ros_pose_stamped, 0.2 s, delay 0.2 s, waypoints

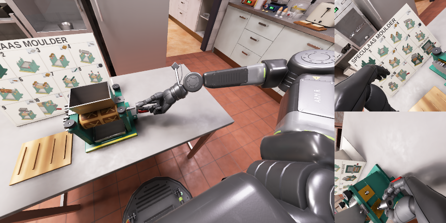R 441 -74 909, 1 100 -1, 29 -1 -96, 12, tips 10 30 124, 29 54 123, 9 61 125, -10 43 56, -22 42 51. L 512 333 1011, 0 -1 -100, -98 18 0, 96, tips 15 11 123, 21 -105 124, 4 -105 125, -13 -106 121, -28 -103 103. Base. Camera 141 -33 1264, 53 -29 -80, -40 -91 6
right_pose: {position: {x: 0.4414, y: -0.0741, z: 0.9089}, orientation: {x: -0.704, y: -0.101, z: -0.105, w: 0.696}}
right_gripper: {position: 0.0119}
right_thumb: {thumb_x: 0.0096, thumb_y: 0.0304, thumb_z: 0.1236}
right_index: {index_x: 0.0294, index_y: 0.0538, index_z: 0.1230}
right_middle: {middle_x: 0.0085, middle_y: 0.0608, middle_z: 0.1255}
right_ring: {ring_x: -0.0103, ring_y: 0.0430, ring_z: 0.0557}
right_little: {little_x: -0.0221, little_y: 0.0416, little_z: 0.0506}
left_pose: {position: {x: 0.5124, y: 0.3333, z: 1.0114}, orientation: {x: 0.639, y: -0.770, z: 0.001, w: 0.004}}
left_gripper: {position: 0.0960}
left_thumb: {thumb_x: 0.0151, thumb_y: 0.0108, thumb_z: 0.1232}
left_index: {index_x: 0.0212, index_y: -0.1049, index_z: 0.1241}
left_middle: {middle_x: 0.0043, middle_y: -0.1051, middle_z: 0.1252}
left_ring: {ring_x: -0.0129, ring_y: -0.1061, ring_z: 0.1215}
left_little: {little_x: -0.0276, little_y: -0.1027, little_z: 0.1032}
base: {forward: 0.0000, left: 0.0000, turn_left: 0.000}

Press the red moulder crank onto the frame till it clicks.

right_pose: {position: {x: 0.4393, y: -0.0721, z: 0.9086}, orientation: {x: -0.710, y: -0.118, z: -0.127, w: 0.683}}
right_gripper: {position: 0.0012}
right_thumb: {thumb_x: 0.0211, thumb_y: 0.0626, thumb_z: 0.1105}
right_index: {index_x: 0.0202, index_y: 0.0388, index_z: 0.1151}
right_middle: {middle_x: 0.0057, middle_y: 0.0435, middle_z: 0.1172}
right_ring: {ring_x: -0.0105, ring_y: 0.0433, ring_z: 0.0556}
right_little: {little_x: -0.0213, little_y: 0.0408, little_z: 0.0520}
left_pose: {position: {x: 0.5125, y: 0.3335, z: 1.0113}, orientation: {x: 0.639, y: -0.770, z: 0.002, w: 0.004}}
left_thumb: {thumb_x: 0.0152, thumb_y: 0.0109, thumb_z: 0.1231}
left_index: {index_x: 0.0212, index_y: -0.1050, index_z: 0.1240}
left_middle: {middle_x: 0.0044, middle_y: -0.1053, middle_z: 0.1252}
left_ring: {ring_x: -0.0128, ring_y: -0.1059, ring_z: 0.1214}
left_little: {little_x: -0.0279, little_y: -0.1038, little_z: 0.1025}
base: {forward: -0.0002, left: 0.0004, turn_left: 0.001}
